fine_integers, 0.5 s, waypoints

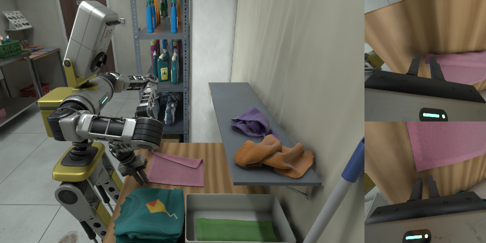R 268 -110 855, 42 0 -91, 91 0 42, 16. L 270 145 858, 17 -11 -98, 86 -47 20, 26. Base. Camera 462 -931 1559, -3 89 -45, 100 3 -1
26805,-11013,85512,19785,19855,4327,1565,26996,14464,85760,25453,15044,1330,2596,0,0,0

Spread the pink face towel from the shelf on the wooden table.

27308,-11731,88457,20727,20855,2651,2087,27053,15866,88263,27528,12873,21,2595,-2,-2,1
